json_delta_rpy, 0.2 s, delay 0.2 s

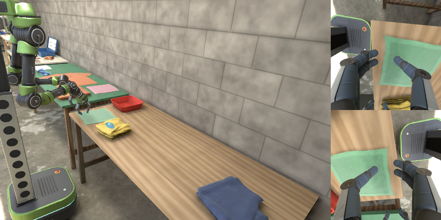R 382 -76 112, 6 1 -100, -100 6 -5, 34, tips 0 -26 145, 12 25 147, -12 25 146. L 381 129 110, 5 0 -100, 100 6 5, 34, tips 0 26 145, 12 -26 147, -12 -25 147. Base. Camera -76 -1703 850, 57 72 -39, 80 -60 7

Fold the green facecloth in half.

{"right": {"position": {"x": 0.0, "y": 0.6, "z": -16.9}}, "left": {"position": {"x": -0.2, "y": 0.7, "z": -16.8}}}
